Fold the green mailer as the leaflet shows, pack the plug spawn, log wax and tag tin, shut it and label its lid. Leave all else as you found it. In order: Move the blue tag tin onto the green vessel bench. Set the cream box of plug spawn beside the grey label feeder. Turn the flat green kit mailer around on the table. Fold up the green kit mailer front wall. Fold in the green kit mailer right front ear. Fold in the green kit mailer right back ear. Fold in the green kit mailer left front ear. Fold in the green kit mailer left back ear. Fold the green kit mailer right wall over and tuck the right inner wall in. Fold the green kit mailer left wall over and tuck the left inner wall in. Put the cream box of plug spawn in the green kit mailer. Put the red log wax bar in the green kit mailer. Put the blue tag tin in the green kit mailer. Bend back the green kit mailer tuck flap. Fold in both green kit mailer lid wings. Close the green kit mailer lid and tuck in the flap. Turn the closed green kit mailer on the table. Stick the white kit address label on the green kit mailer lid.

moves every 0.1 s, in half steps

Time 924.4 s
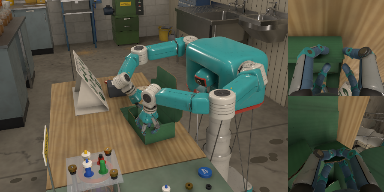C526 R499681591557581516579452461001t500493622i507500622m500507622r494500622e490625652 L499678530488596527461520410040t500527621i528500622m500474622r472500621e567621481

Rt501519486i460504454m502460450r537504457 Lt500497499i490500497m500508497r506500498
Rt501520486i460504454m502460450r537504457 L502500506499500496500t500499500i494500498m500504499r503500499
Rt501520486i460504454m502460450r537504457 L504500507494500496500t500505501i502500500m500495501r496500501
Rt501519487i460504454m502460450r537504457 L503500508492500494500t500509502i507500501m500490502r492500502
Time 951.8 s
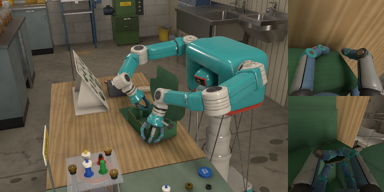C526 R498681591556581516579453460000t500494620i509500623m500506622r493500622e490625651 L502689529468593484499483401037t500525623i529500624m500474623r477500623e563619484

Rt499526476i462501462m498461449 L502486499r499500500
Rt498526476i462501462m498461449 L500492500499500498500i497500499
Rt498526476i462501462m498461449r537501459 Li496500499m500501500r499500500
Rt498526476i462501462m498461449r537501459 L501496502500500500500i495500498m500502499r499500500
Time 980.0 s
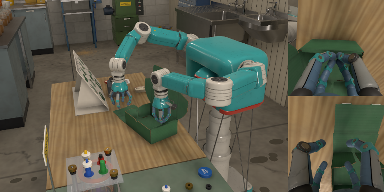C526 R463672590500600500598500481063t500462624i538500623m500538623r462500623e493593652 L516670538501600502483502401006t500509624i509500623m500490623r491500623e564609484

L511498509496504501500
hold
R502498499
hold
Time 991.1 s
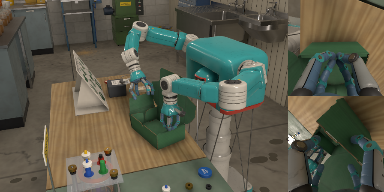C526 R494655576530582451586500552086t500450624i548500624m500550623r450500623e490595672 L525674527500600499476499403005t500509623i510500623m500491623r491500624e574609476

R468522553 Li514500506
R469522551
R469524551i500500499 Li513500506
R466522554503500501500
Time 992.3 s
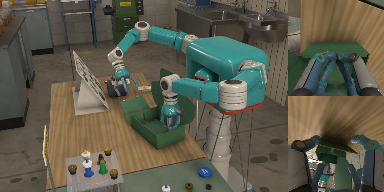C526 R471666613531580449594467505086t500450624i549500623m500550624r451500623e494601698 L525674527500600499476499403005t500509623i509500623m500491623r491500624e574609476

R482578527496532465500r500500501
R487596517483514476500
R492568509485504488500i499500500
R499522503492500496500
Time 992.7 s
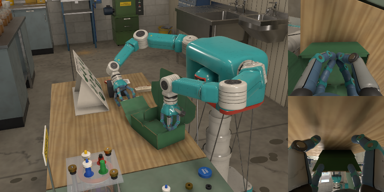C526 R469683617537570439586449494086t500450624i550500623m500549623r450500623e493615699 L525674527500600499476499403005t500509623i510500623m500491623r491500624e575609476

hold
hold
R505496490
R509494478500498500500
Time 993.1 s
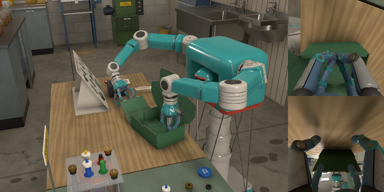C526 R469683616537569438586449495086t500450624i549500623m500550623r451500624e493615699 L525674527500600499476499403005t500509623i509500623m500491623r491500624e574609476

R512494473
R512494473502498499500
R512490475500498500500
R514484474
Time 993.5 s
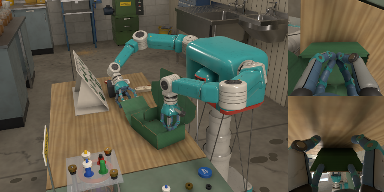C526 R472682611538570439586449496086t500450624i549500623m500550623r451500624e492615696 L525674527500600499476499403005t500509623i509500623m500491623r491500624e574609476

R518480473497500499500
R521476469497500497500
R524472464
R526466459497500499500
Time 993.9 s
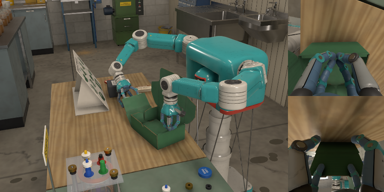C526 R476677604539568438585448497086t500450624i549500623m500550623r451500624e491612694 L525674527500600499476499403005t500509623i509500623m500491623r491500624e574609476

R529468456
R532470453500500500500r500500499
R534474450503500501500
R533476448503500501500
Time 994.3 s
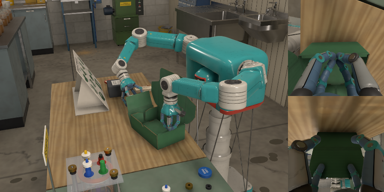C526 R483671593539568438586448497086t500450624i549500623m500549623r451500623e490608689 L525674527500600499476499403005t500509623i509500623m500491623r491500624e574609476

R533480448503500501500r499500500
R533484448503500503500
R532490451505500502500e497474448
R531498454508500504500
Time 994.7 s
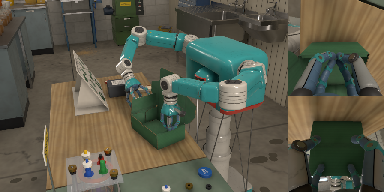C526 R490668582538571440586450495086t500450624i549500623m500549623r451500623e489603679 L525674527500600499476499403005t500509623i509500623m500491623r491500624e574609476

R526506459511500507500r499500500
R525512462513500508500i501500500m500501500r497500500
R522520467517498511500r496500500
R520526472519498512500m500502501
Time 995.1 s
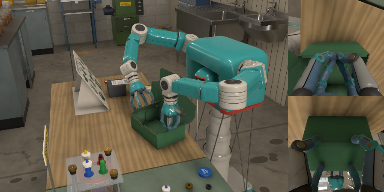C526 R495671574533578447589456491086t500450624i550500623m500550623r451500623e490598667 L525674527500600499476499403005t500509623i509500623m500491623r491500624e574609476

R512532481521500512500r496500501
R506534487519500512500t500504499i496500500m500495500r504500500
R504528494517500511500t500507500i489500500m500489500r512500500
R503520497517500511500t500507500
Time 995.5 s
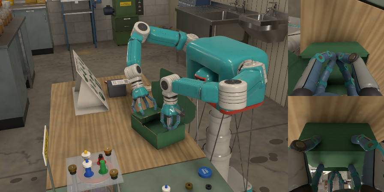C526 R496677572526588459593466485085t500451623i549500623m500549623r452500623e492593656 L525674527500600499476499403005t500509623i509500623m500491623r491500624e574609476

R503516497518500511500t500507500i490500500m500490500
R505514496518500511500t500506500i491500500
R505514496516500509500t500507499i490500499m500494499r505500499
R504514499513500508500t500508499i489500499m501494499r505500499
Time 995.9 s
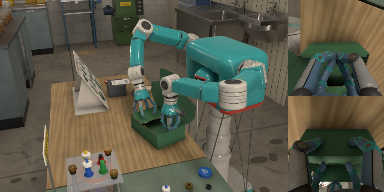C526 R496680572518594471595476481072t500456623i543500623m500541623r459500623e496588647 L525674527500600499476499403005t500509623i509500623m500491623r491500624e574609476

R504514499511500507500
R504512499511500507500t500509499i487499499m501491499r509499499
R504512499513500506500t500510499i487499498m501489498r510499499
R504514499513500508500i487499498m501488498r511499499
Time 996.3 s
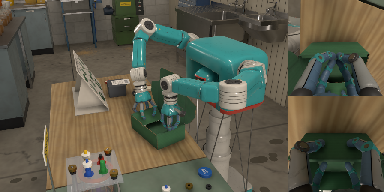C526 R496682573513597480596483479062t500462622i538500622m500537622r464500622e499586641 L525674527500600499476499403005t500509623i509500623m500491623r491500624e574609476

R504512501511500507500i488499498m501491499r509499499
R504510501508500506500t500507499i488499498m502493499r507499499
R503510501510500505500t500507499i488498498m502494499r506498499
R503510501510500505500t500507498i488498497m502494498r506498498
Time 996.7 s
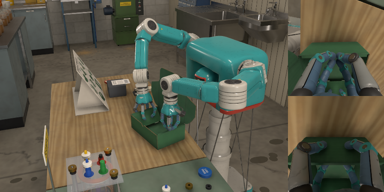C526 R496683574507599488597490478050t500467622i532500621m500530621r470500622e502585636 L525674527500600499476499403005t500509623i509500623m500491623r491500624e574609476

R503510501510500505500t500510497i485498496m502490497r510498497
R503508503510500505500t500513497i483498496m502486497r514498496
R506504504515500495500t500512497i483498495m502486496r514498496
R509500508519502481500t500512497i482498494m502487496r513497496
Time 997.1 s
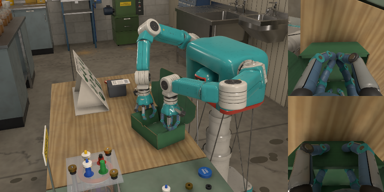C526 R496685575506600498597494477032t500475620i524500620m500521619r479500619e504586632 L525674527500600499476499403005t500509623i509500623m500491623r491500624e574609476

R513498508522504471500t500512496i481497493m503489496r512497496
R514496510525506468500t500512496i480497492m503489496r513497495
R514498510526504466500t500513495i479497490m503489495r515497494 Li514500507
R511500509526504464500i478497488m503488495r516497493
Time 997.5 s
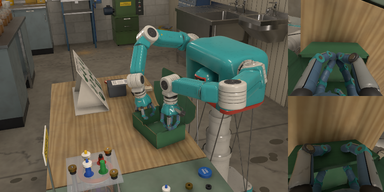C526 R498684577524596511594480472028t500476621i523500621m500518619r479500620e502595630 L525674528500600499476499403005t500509623i509500623m500491623r491500624e574609476

R511500509526504464500t500514494i477497488m503488495r518496493 Li515500507
R511500509524504466500i478500488m500484491r521500490
R511502507517502477500t500515493i477500487m500483490r522500489 Li516500506
Ri476500486m500483490r523500488
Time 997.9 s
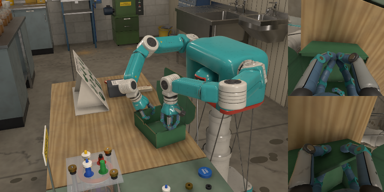C526 R501683579546585525586463466025t500477621i522500622m500515619r479500620e502606626 L525674528500600499476499403006t500509623i508500624m500490623r491500624e574609476

Rt500516492i475500485m500483490r523500488
Rt500517492i474500484m500482489r524500487 Li516500506
R503502503503502497500t500517491i473500483m500481488r525500486
R501508504501506497500t500518491i472500482m500480487r526500485 Li517500506
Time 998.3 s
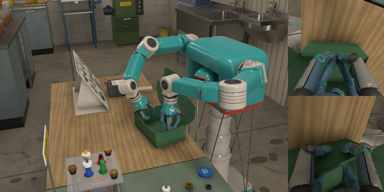C526 R501683579547585525586463465024t500478620i521500621m500515619r480500620e502607626 L525674528500600499476499403006t500509623i508500623m500490623r491500624e574609476

R501514504499510498500t500519490i472500481m500479486r527500484
R499518504500510500500i471500480m500478485r528500483
R499522504502508499500t500519489i470500479m500478485r528500482 Li517500506
R501524504i469500479
